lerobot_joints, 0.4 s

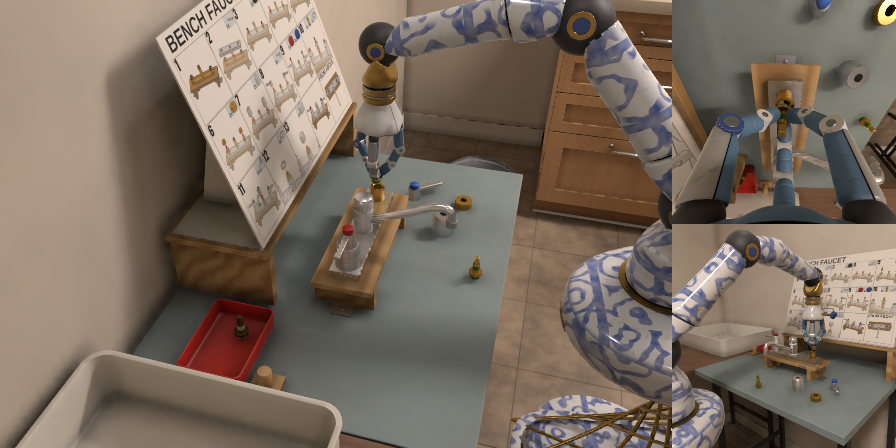R joints 32 38 25 73 -15 72 -151, 584 -151 144, 0 2 -100, -81 58 1, 8, tips 0 -14 146, 9 5 145, -10 6 146. Torso joints 461. Base. Camera 463 954 871, 14 -78 -61, -99 -17 -2
{"j1.pos": 31.9, "j2.pos": 38.5, "j3.pos": 25.5, "j4.pos": 73.4, "j5.pos": -15.4, "j6.pos": 71.6, "j7.pos": -150.7, "grip.pos": 6, "thumb_x.pos": 0.0, "thumb_y.pos": -13.6, "thumb_z.pos": 146.2, "index_x.pos": 9.2, "index_y.pos": 5.3, "index_z.pos": 145.4, "middle_x.pos": -10.0, "middle_y.pos": 6.3, "middle_z.pos": 146.2, "t1.pos": 460.9, "forward.pos": 0.0, "left.pos": 0.0, "turn_left.pos": 0.0}

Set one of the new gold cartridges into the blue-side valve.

{"j1.pos": 32.0, "j2.pos": 38.1, "j3.pos": 25.6, "j4.pos": 74.8, "j5.pos": -15.4, "j6.pos": 70.7, "j7.pos": -150.8, "grip.pos": 0, "thumb_x.pos": 0.0, "thumb_y.pos": -6.3, "thumb_z.pos": 142.2, "index_x.pos": 0.9, "index_y.pos": 1.1, "index_z.pos": 140.7, "middle_x.pos": -1.0, "middle_y.pos": 1.2, "middle_z.pos": 141.1, "t1.pos": 460.9, "forward.pos": 0.1, "left.pos": 0.1, "turn_left.pos": 0.0}
